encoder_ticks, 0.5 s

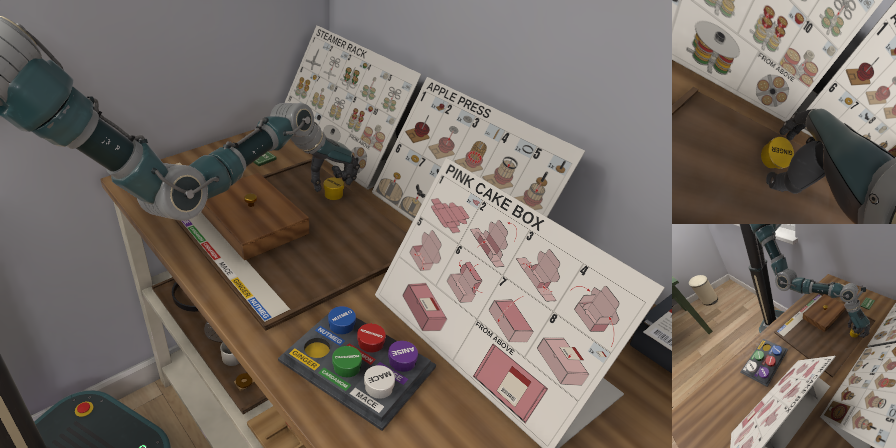R joints 29 19 -2 67 0 -62 28, 653 -352 46, 0 -1 -100, 87 -50 0, 61, tips 15 8 124, 23 85 125, 7 84 125, -10 40 66, -21 39 60. Torso joints 802. Base. Camera -353 -976 812, 68 42 -60, 53 -85 1
2376,2259,2022,2806,2053,1340,2366,61,15,8,124,23,85,125,7,84,125,-10,40,66,-21,39,60,802,0,0,2048

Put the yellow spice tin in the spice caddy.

2376,2259,2022,2805,2052,1342,2367,49,15,14,124,23,79,125,7,78,125,-10,40,65,-22,40,59,802,0,0,2048
